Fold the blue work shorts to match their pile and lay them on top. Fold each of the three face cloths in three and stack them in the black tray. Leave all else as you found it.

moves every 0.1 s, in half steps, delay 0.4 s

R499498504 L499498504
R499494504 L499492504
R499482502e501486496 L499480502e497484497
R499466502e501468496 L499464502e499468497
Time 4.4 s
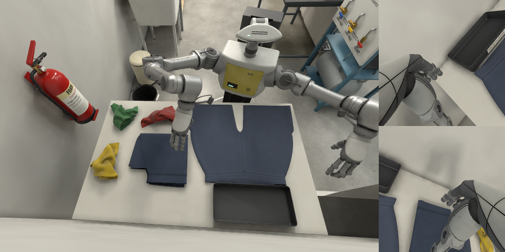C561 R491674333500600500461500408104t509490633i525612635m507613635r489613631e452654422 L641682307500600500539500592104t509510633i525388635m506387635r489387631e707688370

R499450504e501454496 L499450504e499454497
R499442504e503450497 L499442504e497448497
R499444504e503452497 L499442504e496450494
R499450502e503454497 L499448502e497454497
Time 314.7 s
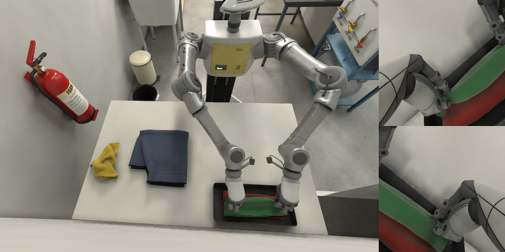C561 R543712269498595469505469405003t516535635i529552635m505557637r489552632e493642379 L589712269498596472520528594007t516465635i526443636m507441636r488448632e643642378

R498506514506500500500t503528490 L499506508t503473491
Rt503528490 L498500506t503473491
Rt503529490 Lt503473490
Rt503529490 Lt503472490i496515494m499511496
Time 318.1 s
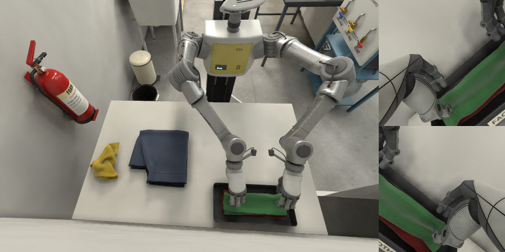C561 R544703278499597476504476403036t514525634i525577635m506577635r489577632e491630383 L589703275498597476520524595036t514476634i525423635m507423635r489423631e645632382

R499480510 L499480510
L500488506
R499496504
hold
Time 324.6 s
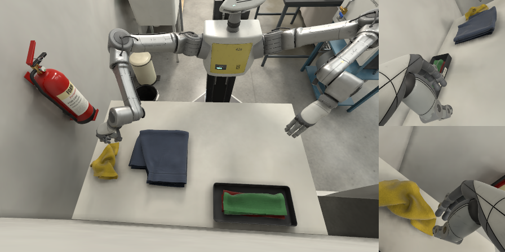C561 R395703343495600500400495501016t516534634i525565635m506567635r489565632e418629430 L608674341492599494580510559040t514477634i525421635m507421635r489421631e686615427

R492534504501504504500t501503500i500495500m500495500
R493532502501504504500t501503500i500496500m500495500r500499500
R495532503501504504500t501504500i500497500m500495500
R495532503499504504500
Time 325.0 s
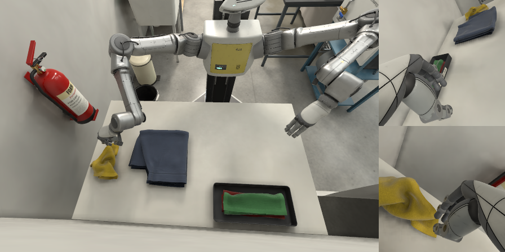C561 R393709343492600500400492504008t516538634i525561635m506562635r489558632e418632428 L608674341492599494580510559040t514477634i525421635m507421635r489421631e686615427

R495530503499504504500t501503501
R495522503t500501500
R497516501501502503500t500506498i499496498m500498499
Rt501514494i498489496m500495498r500496500
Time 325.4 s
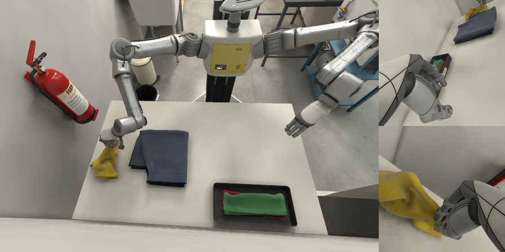C561 R391717343488599501401488507000t517542634i525555636m506556635r489555632e419636424 L608674341492599494580510559040t514477634i525421635m507421635r489421631e686615427

Rt502521491i496486495m500493497
R501498503t502521491i496486494
Rt502520491
Rt502520492
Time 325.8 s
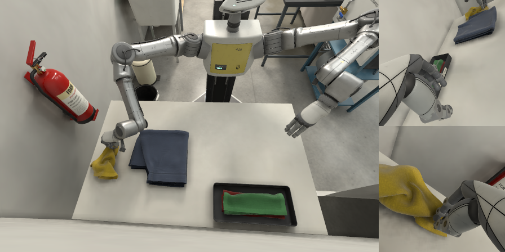C561 R390722343487599502401487509000t518544634i525555635m506554635r489555632e419638422 L608674341492599494580510559040t514477634i525421635m507421635r489421631e686615427

Rt502520491
Rt502520492
Rt502519491
Rt502519491
R501502504t502519491
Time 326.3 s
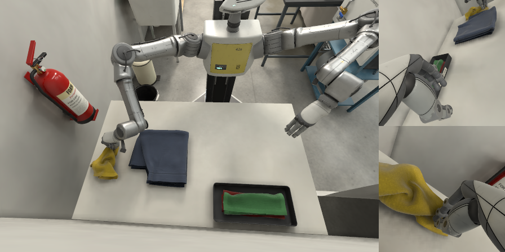C561 R390722343486599502401486509000t518547633i526554636m507552634r489552632e419638422 L608674341492599494580510559040t514477634i525421635m507421635r489421631e686615427

R501508504t502519492
R500514506t502519492i496486494
R503514505t502519492
R503508505t502519492
R501502503t502519492
Rt502519492
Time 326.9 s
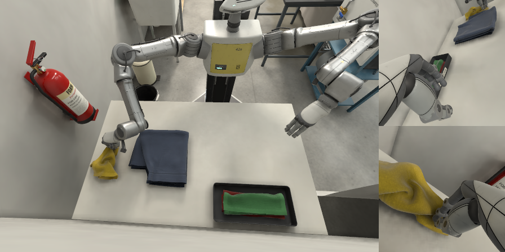C561 R390724343486599502401486509000t518547633i526554635m507552634r489552632e419639422 L608674341492599494580510559040t514477634i525421635m507421635r489421631e686615427

Rt502519492m499495498
Rt502519492
R497498501t501512495i495492497m500500499r500504500
R496498501t498496499i498505500m500509500r500512501
R491498501t497483501i499513500m500515501r500516500
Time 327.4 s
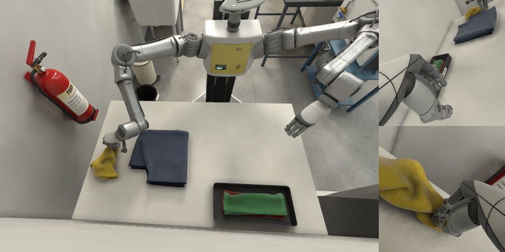C561 R390725344486599502401486509000t518547633i528553635m506552635r489552632e419640422 L608674341492599494580510559040t514477634i525421635m507421635r489421631e686615427

R491496501t497482501i500518501m500519502r500517500
R491496501t497482501i499520498m500512501r500510499
R493498502t498487501i499512499r500505500
R493500502t498490500i500503499
R493500502i500498501r500501500
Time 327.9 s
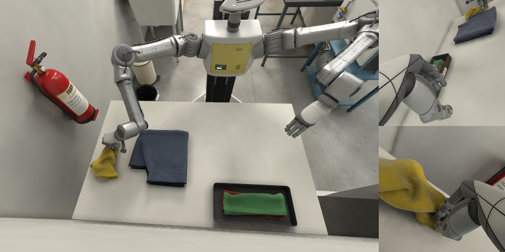C561 R389725344486599502401486509006t517539633i525559636m506564635r489565632e419640422 L608674341492599494580510559040t514477634i525421635m507421635r489421631e686615427

R493500502t499497500i500501500m500499499
R492498504t501510499i500498499m500497499r500496500
R495500503t502520497i499494498m500495499
Rt502525494i499490497m500494498e506498494
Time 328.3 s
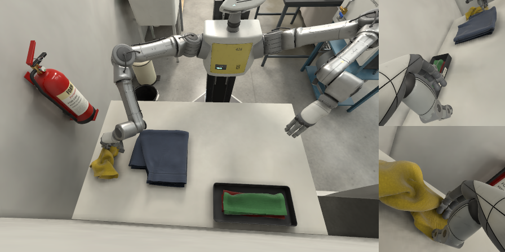C561 R387724344487599502401487509032t514525633i525574635m506572636r489573632e418640423 L608674341492599494580510559040t514477634i525421635m507421635r489421631e686615427

Rt501517495i499492498r500498500
Rt499504499i500498500m500498500r500497500
Rt496481505i501508503m500507502r500504500
R499496502
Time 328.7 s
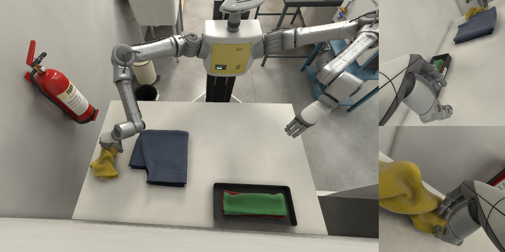C561 R386725344487599502401487509009t517542631i524568633m506567634r489569632e418640423 L608674341492599494580510559040t514477634i525421635m507421635r489421631e686615427

Rr500505500
R499498502499500496500t499494501
R499500502497500491500t499496501
R499502502496500486500t499496501
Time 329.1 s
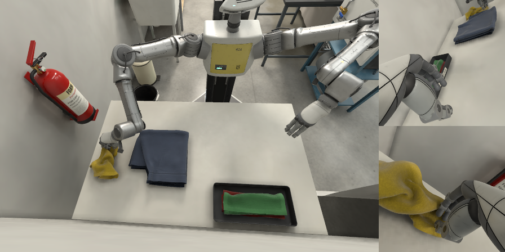C561 R386725344486599502401486509021t516534633i524571635m506571635r489571632e419640423 L608674341492599494580510559040t514477634i525421635m507421635r489421631e686615427

R497502503499500485500
R499502502500500487500
hold
R501500503
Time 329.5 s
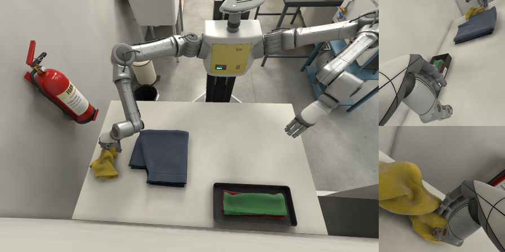C561 R386725344492600500401492510027t515529634i525573635m506572635r489573632e418640424 L608674341492599494580510559040t514477634i525421635m507421635r489421631e686615427

hold
hold
R497502501t500502500i500497500m500497500r500496500
R495504503t501504500i500495500m500495500r500494500
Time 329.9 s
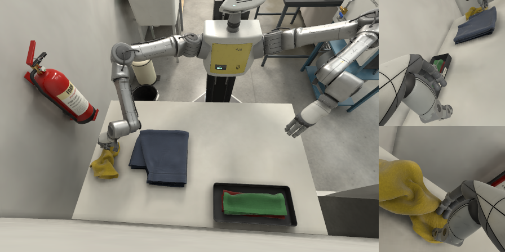C561 R386725344498600500400498510028t515528634i525573635m506572635r489573632e417640425 L608674341492599494580510559040t514477634i525421635m507421635r489421631e686615427

Ri500495500r500494500
R495504503t501504500i500495500m500496500r500494500
R495504503t501504500i500495500m500496500r500494500
R494504504t501504500i500495500m500496500r500494500
R494504504t501504500i500495500m500496500r500494500
R494504504t501504500i500494500m500496500r500494500
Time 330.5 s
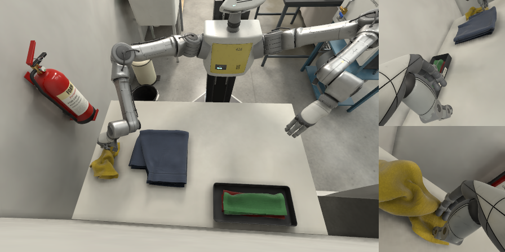C561 R385725344498600500400498509019t515532634i525567635m506567635r489566632e417640425 L608674341492599494580510559040t514477634i525421635m507421635r489421631e686615427

R495504503t501504500i500494500m500496500r500494500
R495504503t501505500i500494499m500496500r500494499
Rt501505500i500494499m500496500r500495499
Rt501505500i500494499m500496500
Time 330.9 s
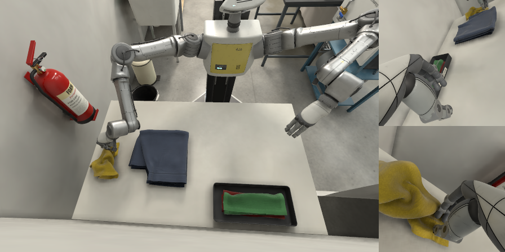C561 R384725344498600500400498509009t516536634i525561636m506562635r489558632e417640425 L608674341492599494580510559040t514477634i525421635m507421635r489421631e686615427

Rt501506500m500496500
Rt500502499m500496500
Ri499496499m500495500
Rt501509498m500499500
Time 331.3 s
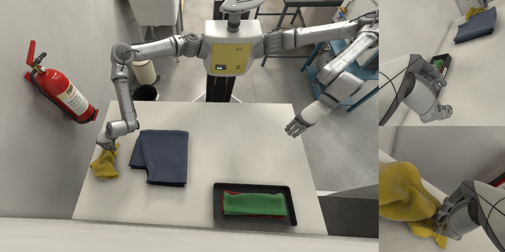C561 R383725344498600500400498509002t516538635i525556636m506557635r489552631e417640425 L608674341492599494580510559040t514477634i525421635m507421635r489421631e686615427

Rt502521494i497491497m500497498
Rt504531488i496486494m500495496
Rt504532486i495483493m500493496
Rt504531486
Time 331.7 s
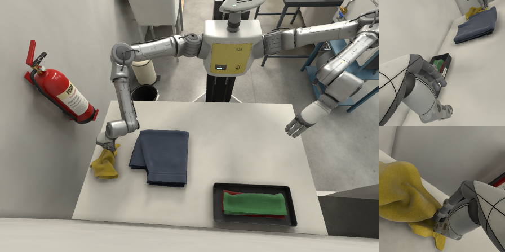C561 R383725344498600500400498509000t516538635i525553636m506554636r489551631e417640425 L608674341492599494580510559040t514477634i525421635m507421635r489421631e686615427

R499498504t504531486m499493497
R501490504t504531487
R503480503500498500500t504531487
R507468504500496500500t503525488
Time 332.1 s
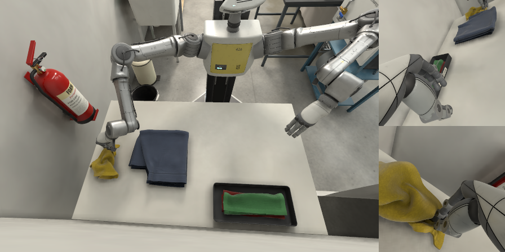C561 R383725344498600500400498509000t517542635i527552635m507553634r489551631e417640425 L608674341492599494580510559040t514477634i525421635m507421635r489421631e686615427

R508458507499494502500t502524488m499495497
R508454509499494502500t502524488e500476513
R510456509500494500500t502524488e500478513
R510458507500494500500t502524489m500495498
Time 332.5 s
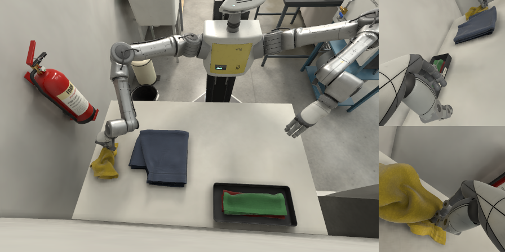C561 R384722344498600500400498508000t518550633i528550634m506551634r489551631e416639427 L608674341492599494580510559040t514477634i525421635m507421635r489421631e686615427

R512458510500494500500t502524488
R511456512500494500500t502523488
R513456512500492500500t499495501i497503500m501506502r500504500
R512458514500490500500
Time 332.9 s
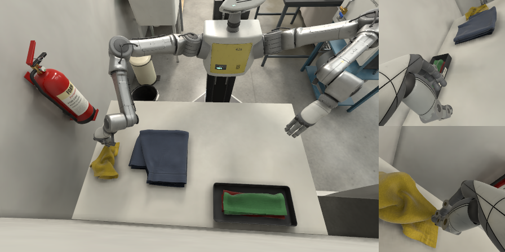C561 R385713346497600500400497504000t519550633i528551635m505549633r489551631e415634431 L608674341492599494580510559040t514477634i525421635m507421635r489421631e686615427

R514460515500490500500t500498500i497500500m501504502
R512462514500492500500t501506497i498494498m500501500
R511468512501494498500t500500499i499497499m500502501
R509476511501494498500
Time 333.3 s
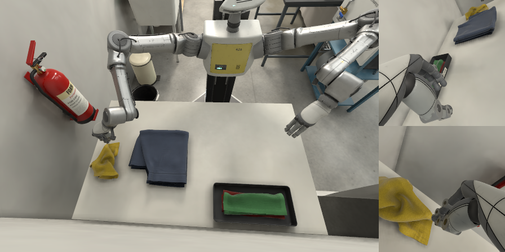C561 R387706347497600500400497499000t518549633i527555636m506551634r489553631e414632435 L608674341492599494580510559040t514477634i525421635m507421635r489421631e686615427

R506486508500496500500
R503492505
hold
Rt500499500m500503502
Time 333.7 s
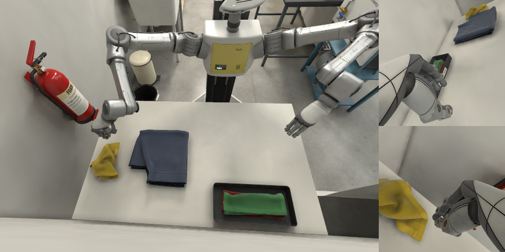C561 R390699350498600499400498493000t518548632i527557636m506551633r489555631e413630441 L608674341492599494580510559040t514477634i525421635m507421635r489421631e686615427

hold
R500502500t499496501i500501500m500506502r500503501
R501508496500504500500t498488502i501509501m500512502r500510501
R501518492500506500500t497481501i502516501m500517502r500511500
R501524490500508500500t497483500i500517500m500516500r500514500
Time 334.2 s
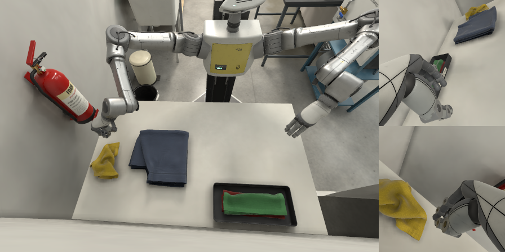C561 R390698350497600499400497492000t518548632i526557636m506551634r489555631e412630442 L608674341492599494580510559040t514477634i525421635m507421635r489421631e686615427

R500528487500508500500t498490500i499509499m500510500e513502466
R499530489500508500500t499497500i498503499
R499530489500508500500
R499534491500506500500i499499500
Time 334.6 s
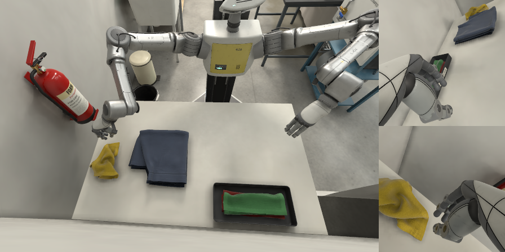C561 R390701349498600500400498495018t516533634i528568637m506566636r489566631e413631440 L608674341492599494580510559040t514477634i525421635m507421635r489421631e686615427

R499534491499504502500
R500534494
R499534496500502500500t500501501m501499500
R497534495
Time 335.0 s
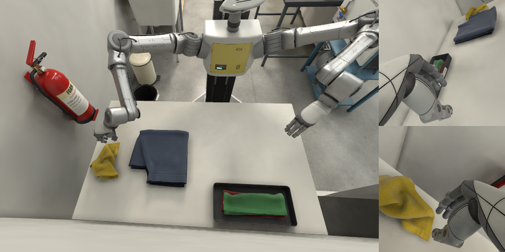C561 R389708346498600500400498501030t515527634i526574636m506573636r489573632e415632433 L608674341492599494580510559040t514477634i525421635m507421635r489421631e686615427

R497532497
R497530497
R496524499
R498518499
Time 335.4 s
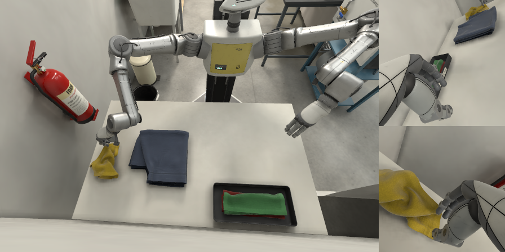C561 R389716344498600501400498503029t515528634i525573636m507573636r489573632e416636429 L608674341492599494580510559040t514477634i525421635m507421635r489421631e686615427

R499510502
hold
hold
R499498502
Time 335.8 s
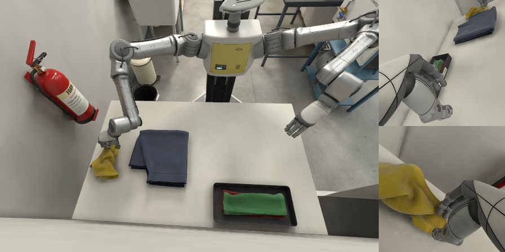C561 R388721344498600501400498503028t515528635i525573636m507572636r489573632e416638428 L608674341492599494580510559040t514477634i525421635m507421635r489421631e686615427

R497502501
R496504501e507498492
R496506501
R495506503
R495508503i499500500
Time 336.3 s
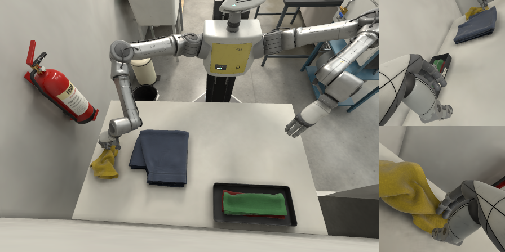C561 R388722344498600500400498503028t515528635i525573636m507572636r489573632e416638427 L608674341492599494580510559040t514477634i525421635m507421635r489421631e686615427

R497508503i499500500
R499506502i500501500
R499506502i500502500
hold
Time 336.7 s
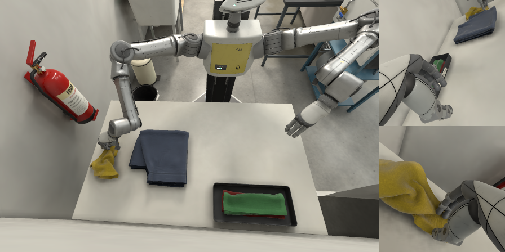C561 R386724344498600500400498503028t515528635i525572636m507572636r489573632e417639426 L608674341492599494580510559040t514477634i525421635m507421635r489421631e686615427

hold
Ri500503500
Rt501503500i500501501m500497500r500497500
R499504504t501506500i500498501m500494500r500494500
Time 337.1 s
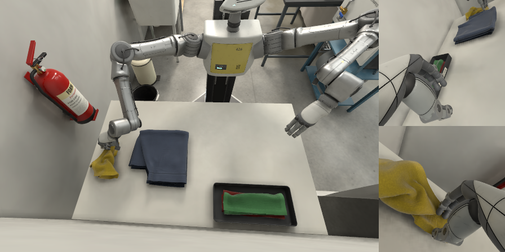C561 R386725343497600500400497503027t515528635i524571635m507572636r489573632e417639426 L608674341492599494580510559040t514477634i525421635m507421635r489421631e686615427

R497506503t501506500m500494500
R495506503t501506499i500496500m500494499r500494500
R495506503t501506499i500495500m500494499r500494500
R495506503t501505500m500494500r500494500
R495506503i500496500m500495500r500494500
R497506503t501503500i500496500m500495500r500494500
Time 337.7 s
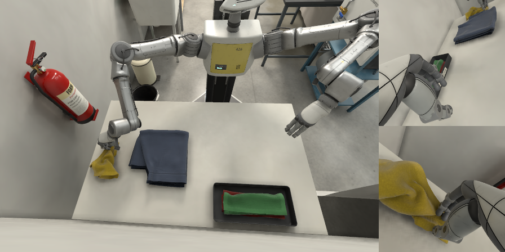C561 R385725343497600500400497503017t516534635i524568635m507566636r489568632e416639426 L608674341492599494580510559040t514477634i525421635m507421635r489421631e686615427

R497506503t501505500i500496500m500495500r500494499
R497506503t501505500i500496500m499495500r500494499
R497506503t501505500i500496500m499494500r500494500
Rt501506500i500497501
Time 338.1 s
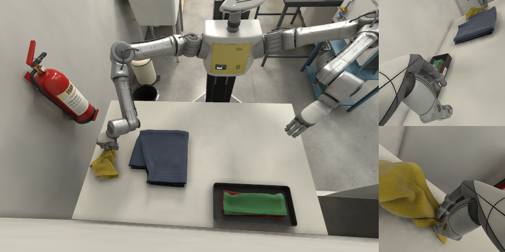C561 R384725344497600500400497503006t517539635i525562635m507559635r489559632e416639426 L608674341492599494580510559040t514477634i525421635m507421635r489421631e686615427

Rt501507499i500496500r500498500
R499506502t501503499i500495500
Ri500494499
Rt502514496i499494498m500496498
